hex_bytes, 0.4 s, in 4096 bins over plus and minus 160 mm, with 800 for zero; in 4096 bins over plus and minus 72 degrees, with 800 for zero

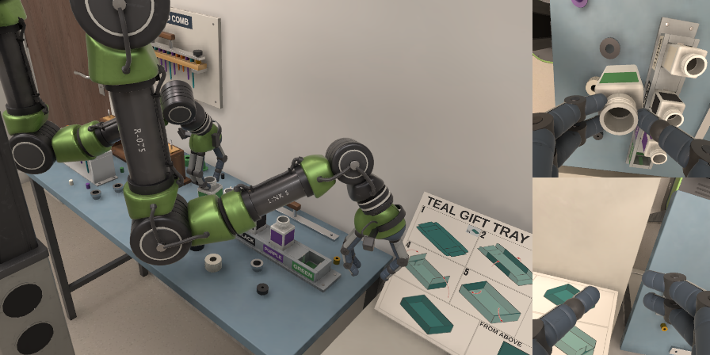R 219 588 665, 0 100 0, -93 0 37, 40, tips 0 -29 145, 12 28 146, -12 28 146. L -126 587 988, 7 100 -5, 62 0 79, 25, tips 0 21 145, 12 -21 146, -12 -21 146. Base. Camera 804, 1 50 86, 100 -3 0

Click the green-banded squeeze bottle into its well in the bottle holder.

8127EB8427FD7FD7FCAF380080080080080080080080080036D9A079380D80B865EBA800800800800800800800800800800800800
